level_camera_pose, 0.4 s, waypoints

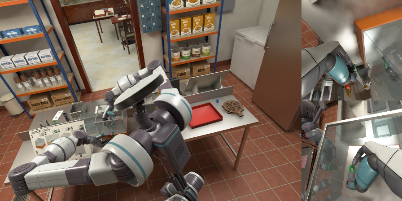R -435 1039 1061, 46 60 -65, -83 56 -7, 14, tips 25 33 134, 26 80 135, 9 55 83. L -429 1051 944, 93 1 38, -1 -100 5, 10, tips 22 -37 153, 24 -77 154, 9 -56 79. Base. Camera 1191, -7 61 79, 99 11 0
R391760515546560435417556493014t500500500i500500500m500500500 L393763486593501538499400505010t500500500i500500500m500500500 B500500500

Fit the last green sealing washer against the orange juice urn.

R391759515546560435417556493000t500502499i500496498 L393763486592501539499400505000t503478494i504524491
